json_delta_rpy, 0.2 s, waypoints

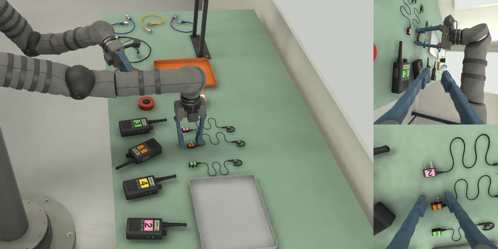R 721 -249 817, 5 -5 -100, 100 1 5, 41. L 562 -84 956, 37 -89 -26, -8 -31 95, 26. Camera 403 -1320 1911, 20 71 -68, 97 -22 6

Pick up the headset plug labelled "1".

{"right": {"position": {"x": 0.3, "y": -0.1, "z": 0.1}, "rotation": {"roll": 0.0, "pitch": -0.1, "yaw": 0.3}, "grip": 0.01}, "left": {"position": {"x": -0.1, "y": -0.1, "z": 0.4}}}
